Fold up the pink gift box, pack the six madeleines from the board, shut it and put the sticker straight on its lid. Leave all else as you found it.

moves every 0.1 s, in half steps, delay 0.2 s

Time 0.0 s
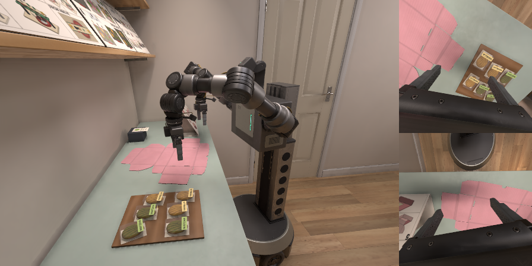C521 R499594539500600500529500404110e487517600 L473591427500600500529500404110e533521415

hold
R500496500 L500496500
R500486500e500486500 L500486500e500486500
R500472500e500472500 L500472500e500472500
R500458500e500458500 L500458500e500458500
R502450500e502454500 L502448500e500452502
R502444500e504448502 L502442500e502448504
R500446500e504450502 L500446500e500450504
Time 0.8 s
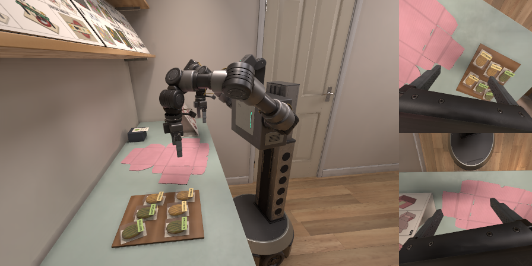C521 R499589538500600500529500404110e487512600 L473586427500600500529500404110e533516416

R500450500e502452500 L500452500e500454502
R500454500e500454500 L500454500e500454500
R500456500e498456500 L500456500e500456500
R500456500e500456500 L500456500e500456500
R500454500e500456500 L500456500e500456500
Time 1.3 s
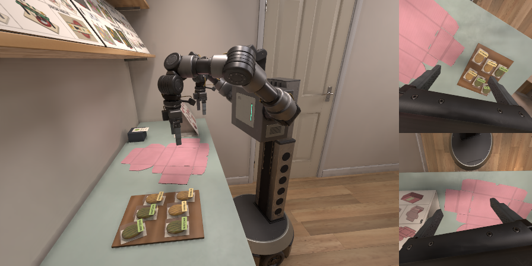C521 R499576539500600500529500404110e487500600 L473573427500600500529500404110e534504416

R500456500e500456500 L500456500e500456500
R500458500e498456500 L500456500e500456500
R500456500e500456500 L500456500e500456498
R502456500e500456500 L500456500e500456498
R502460500e498458500 L502460500e500458498
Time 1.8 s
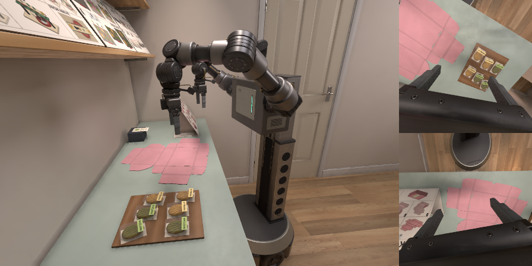C521 R499565539500600500529500404110e487489600 L473562427500600500529500404110e534493416

R500468500e494462497 L500468500e499462494
R500482500e494476497 L500482500e499474494
R500494500
hold
hold
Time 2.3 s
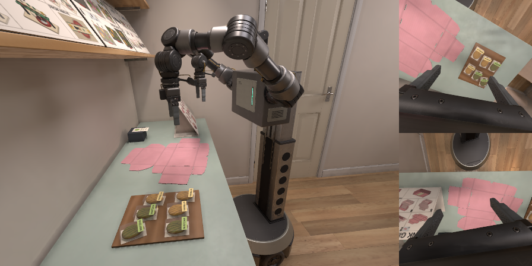C521 R499557539500600500529500404110e486480600 L473553427500600500529500404110e533483415

hold
hold
B500500498
B500500492
B499500483
